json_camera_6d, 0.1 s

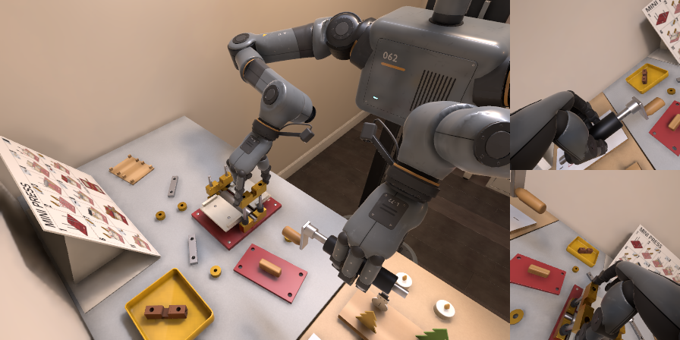R -12 45 728, 1 74 67, -79 42 -45, 56, tips 16 -2 124, 28 94 127, 6 45 63, -14 43 57. L 151 138 464, 3 73 68, 71 -50 50, 24, tips 18 -25 124, 25 -65 125, 6 -65 124, -14 -65 121. Base. Camera 666, -3 -73 -68
{"right": {"position": [-0.012, 0.045, 0.728], "rotation": [0.613, 0.526, -0.589, -0.790, 0.420, -0.448], "gripper": 0.056, "thumb": [0.016, -0.002, 0.124], "index": [0.028, 0.094, 0.127], "middle": [0.006, 0.045, 0.063], "ring": [-0.014, 0.043, 0.057]}, "left": {"position": [0.151, 0.138, 0.464], "rotation": [-0.706, -0.471, 0.529, 0.708, -0.498, 0.501], "gripper": 0.024, "thumb": [0.018, -0.025, 0.124], "index": [0.025, -0.065, 0.125], "middle": [0.006, -0.065, 0.124], "ring": [-0.014, -0.065, 0.121]}, "base": [0.000, 0.000, 0.000]}

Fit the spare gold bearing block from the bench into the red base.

{"right": {"position": [-0.011, 0.044, 0.728], "rotation": [0.613, 0.525, -0.590, -0.790, 0.419, -0.448], "gripper": 0.041, "thumb": [0.018, 0.015, 0.126], "index": [0.028, 0.086, 0.128], "middle": [0.006, 0.045, 0.063], "ring": [-0.013, 0.043, 0.057]}, "left": {"position": [0.152, 0.135, 0.463], "rotation": [-0.706, -0.471, 0.529, 0.708, -0.497, 0.502], "gripper": 0.009, "thumb": [0.020, -0.051, 0.116], "index": [0.024, -0.048, 0.118], "middle": [0.006, -0.059, 0.122], "ring": [-0.015, -0.063, 0.120]}, "base": [0.000, 0.000, 0.000]}
